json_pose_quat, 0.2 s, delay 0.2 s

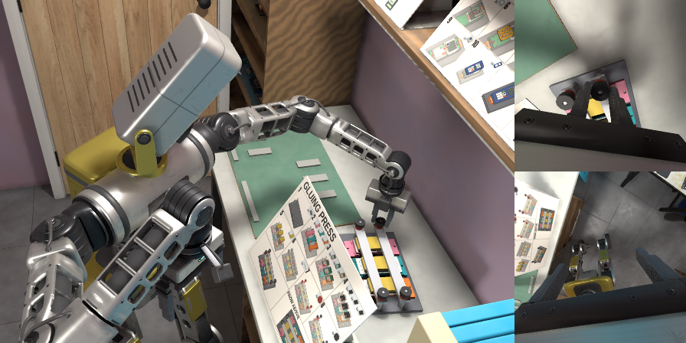R 307 -150 419, 0 0 -100, 0 -100 0, 110. L 392 552 81, 0 0 -100, 99 16 0, 29. Base. Camera 710 -574 1211, -42 62 -66, 80 60 5
{"right": {"position": [0.307, -0.150, 0.419], "rotation": [0.000, 1.000, 0.000, 0.000], "gripper": 0.110}, "left": {"position": [0.392, 0.552, 0.081], "rotation": [0.001, 0.647, 0.763, -0.001], "gripper": 0.029}, "base": [0.000, 0.000, 0.000]}

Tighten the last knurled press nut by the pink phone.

{"left": {"rotation": [0.000, 0.917, 0.398, -0.001], "gripper": 0.025}}
